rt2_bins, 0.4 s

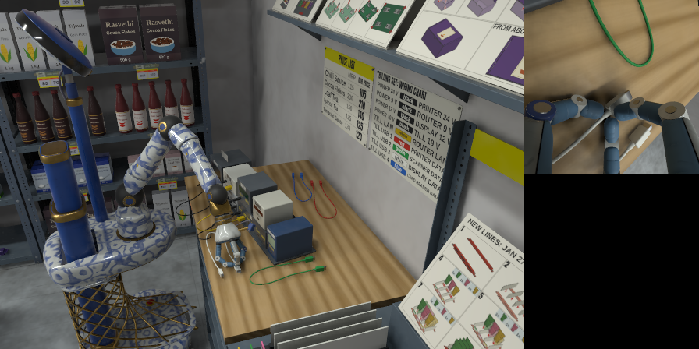R 317 -478 857, 0 -57 -82, -87 -41 27, 12, tips 0 -19 132, 10 6 133, -10 6 132. Base. Camera -64 -1529 1790, 37 80 -46, 90 -43 -2

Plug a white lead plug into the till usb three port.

0 128 128 129 110 127 129 255 128 133 126 126 127 125 134 124 125 128 128 128
